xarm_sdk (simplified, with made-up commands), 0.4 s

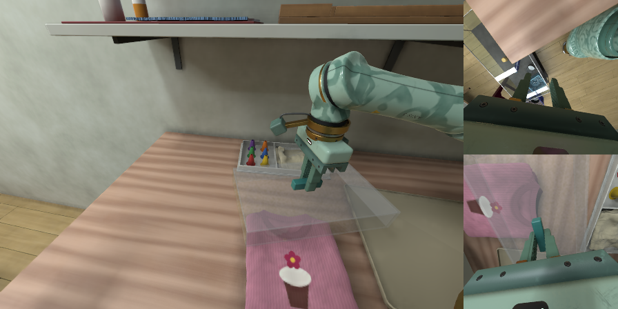R 402 -321 134, -1 0 -100, 95 -32 0, 16. L 414 284 125, 1 -1 -100, -98 -19 0, 38. Base. Head -26 35. Camera 214 -38 419, 73 -36 -58, -45 -90 0
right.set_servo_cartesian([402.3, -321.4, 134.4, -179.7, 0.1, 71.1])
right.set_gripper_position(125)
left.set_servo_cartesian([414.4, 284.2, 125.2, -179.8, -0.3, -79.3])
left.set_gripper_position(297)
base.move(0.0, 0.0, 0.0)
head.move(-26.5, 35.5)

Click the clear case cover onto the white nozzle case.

right.set_servo_cartesian([402.1, -322.3, 134.7, -179.8, 0.0, 71.1])
right.set_gripper_position(0)
left.set_servo_cartesian([414.3, 283.2, 125.6, -179.7, -0.2, -79.3])
base.move(0.8, 1.9, 2.4)
head.move(-26.4, 35.5)
